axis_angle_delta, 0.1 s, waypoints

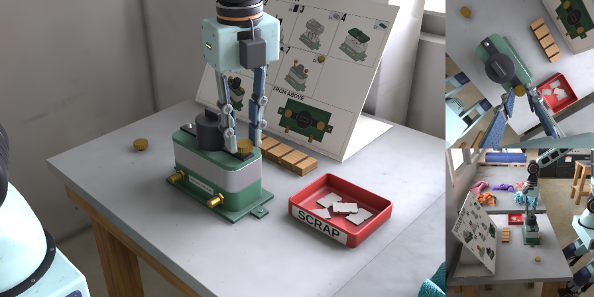R 410 -64 138, 0 0 -100, 94 -35 0, 28. Camera -55 -538 513, 57 64 -51, 73 -68 -5

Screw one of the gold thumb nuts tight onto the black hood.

position: -0.1 0.0 0.0; rotation: 0.00 0.00 -1.00 15.1; gripper: 1.8
